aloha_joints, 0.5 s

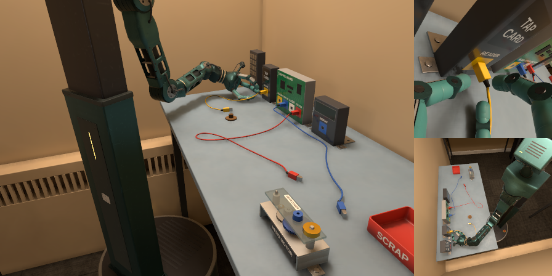R joints -3 7 93 -51 -56 146, 512 -186 43, 10 -95 -30, -94 -19 27, 32, tips 0 -26 152, 19 11 152, -22 12 151. Torso joints 677. Base. Camera -589 -868 461, 67 60 -44, 64 -76 -6
[-0.058, 0.130, 1.623, -0.897, -0.972, 2.552, 0.21, 0.000, -0.026, 0.152, 0.019, 0.011, 0.152, -0.022, 0.012, 0.151, 0.677, 0.000, 0.000, 0.000]

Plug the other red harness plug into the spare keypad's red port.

[-0.124, 0.132, 1.649, -0.921, -1.040, 2.573, 0.19, 0.000, -0.023, 0.152, 0.020, 0.011, 0.152, -0.020, 0.011, 0.152, 0.677, 0.000, 0.000, 0.000]
